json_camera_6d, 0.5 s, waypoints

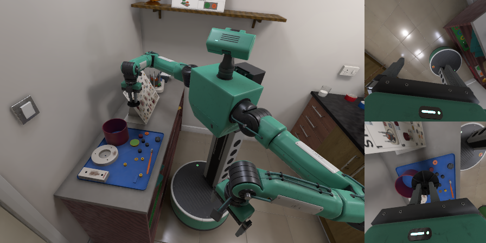R -308 -134 1096, -7 77 63, 98 18 -11, 21. L 143 306 570, -6 77 63, -52 -57 64, 110. Base. Camera 900, 7 -77 -63
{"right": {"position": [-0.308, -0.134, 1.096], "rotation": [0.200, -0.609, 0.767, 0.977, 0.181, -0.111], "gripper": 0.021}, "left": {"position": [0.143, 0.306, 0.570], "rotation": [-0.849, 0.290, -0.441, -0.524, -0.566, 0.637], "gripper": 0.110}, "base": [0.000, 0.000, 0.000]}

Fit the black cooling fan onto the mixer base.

{"right": {"position": [-0.293, -0.281, 1.228], "rotation": [0.568, -0.495, 0.657, 0.820, 0.409, -0.401], "gripper": 0.000}, "left": {"position": [0.143, 0.306, 0.570], "rotation": [-0.850, 0.291, -0.440, -0.524, -0.565, 0.637], "gripper": 0.110}, "base": [0.000, 0.000, 0.000]}
